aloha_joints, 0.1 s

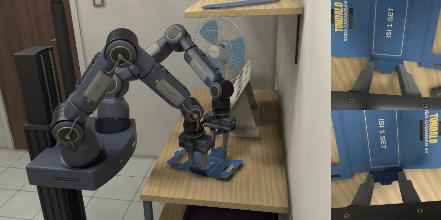R joints -19 44 -6 102 -15 35 -43, 470 -73 48, 5 13 -99, 94 -35 0, 40. L joints 3 54 24 84 -38 57 -73, 525 72 49, -5 -13 -99, -94 35 0, 40. Torso joints 497. Base. Camera 689 -1220 730, -25 89 -37, 97 25 -7
[0.048, 0.947, 0.415, 1.460, -0.658, 0.994, -1.273, 0.36, -0.330, 0.765, -0.108, 1.781, -0.260, 0.619, -0.755, 0.36, 0.497, 0.000, 0.000, 0.000]

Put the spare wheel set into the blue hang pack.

[0.054, 0.927, 0.421, 1.452, -0.645, 1.018, -1.291, 0.36, -0.327, 0.734, -0.105, 1.789, -0.259, 0.644, -0.763, 0.36, 0.496, 0.000, 0.000, 0.000]
